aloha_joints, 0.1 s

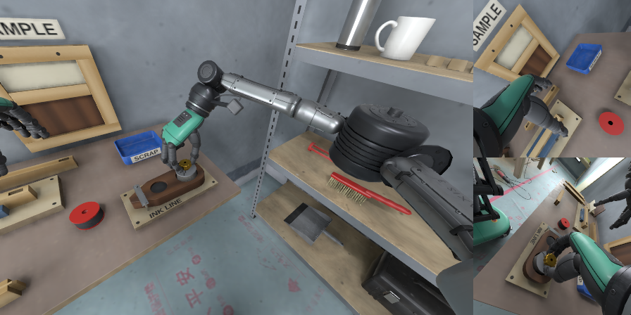R joints 106 19 -85 63 123 -83 -74, 573 3 78, 0 0 -100, -44 90 0, 23, tips 16 27 124, 24 66 126, 5 65 125, -10 42 56, -22 42 51. L joints 99 71 -65 110 72 -78 37, 575 300 157, 0 0 -100, -100 2 0, 96, tips 15 12 123, 21 -106 124, 4 -106 125, -13 -107 122, -28 -104 102. Torso joints 131. Base. Camera 215 -23 392, 73 -23 -64, -24 -97 7
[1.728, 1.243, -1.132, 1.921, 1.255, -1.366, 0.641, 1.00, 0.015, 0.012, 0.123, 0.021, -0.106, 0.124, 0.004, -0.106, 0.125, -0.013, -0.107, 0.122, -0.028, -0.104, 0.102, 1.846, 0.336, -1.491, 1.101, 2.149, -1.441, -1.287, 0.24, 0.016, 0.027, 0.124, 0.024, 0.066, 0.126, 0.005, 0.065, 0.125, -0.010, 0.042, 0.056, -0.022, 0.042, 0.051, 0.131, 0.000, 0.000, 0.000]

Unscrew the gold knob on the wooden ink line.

[1.728, 1.245, -1.132, 1.923, 1.256, -1.366, 0.642, 1.00, 0.015, 0.012, 0.123, 0.021, -0.106, 0.124, 0.004, -0.106, 0.125, -0.013, -0.107, 0.122, -0.028, -0.104, 0.102, 1.852, 0.090, -1.468, 0.723, 2.130, -1.798, -1.767, 0.08, 0.017, 0.043, 0.120, 0.023, 0.054, 0.123, 0.006, 0.058, 0.123, -0.010, 0.044, 0.056, -0.021, 0.041, 0.052, 0.131, 0.000, 0.000, 0.000]
